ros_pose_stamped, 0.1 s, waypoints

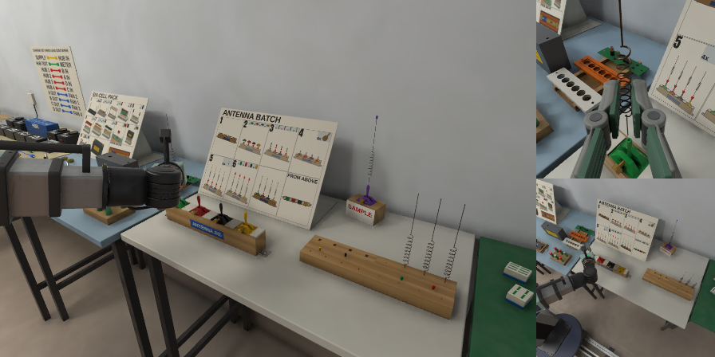R 154 624 170, -69 70 -19, 71 70 0, 9. Base. Camera 796 122 476, -51 76 -41, 83 55 -2
pose: {position: {x: 0.1545, y: 0.6239, z: 0.1698}, orientation: {x: -0.297, y: -0.712, z: -0.244, w: 0.588}}
gripper: {position: 0.0091}
base: {forward: 0.0000, left: 0.0000, turn_left: 0.000}

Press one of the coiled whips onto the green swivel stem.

pose: {position: {x: 0.1547, y: 0.6242, z: 0.1674}, orientation: {x: -0.297, y: -0.713, z: -0.244, w: 0.587}}
gripper: {position: 0.0000}
base: {forward: 0.0002, left: 0.0000, turn_left: 0.000}
